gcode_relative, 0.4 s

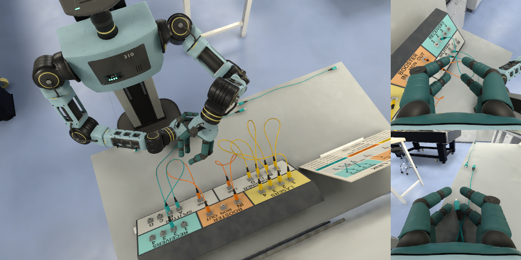R 304 208 32, -25 91 -33, 96 27 0, 13, tips 19 -15 131, 19 15 131, -19 15 131, -19 -15 131. L 521 102 297, 36 -61 -70, -87 -50 0, 20, tips 19 18 131, 19 -18 131, -19 -18 131, -19 17 131. Base. Camera 767 44 1075, -37 12 -92, 38 93 -3

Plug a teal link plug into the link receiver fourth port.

T1 G91 G1 X0.4 Y-6.2 Z4.8 A0.0 B0.0 C0.0 S13.8
T2 G91 G1 X0.0 Y0.0 Z0.0 A0.0 B0.0 C0.0 S19.5
